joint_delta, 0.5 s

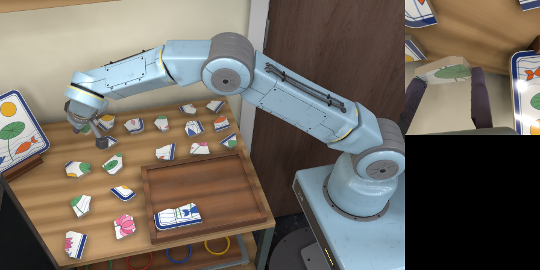R joints 18 53 -2 62 -28 48 25, 742 -284 920, 32 -34 -89, 73 68 0, 58. Torso joints 470. Base. Camera 568 486 1648, -14 -67 -73, -98 21 -1

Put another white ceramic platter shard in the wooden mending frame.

R304381358764473471854497 T499 B500500500
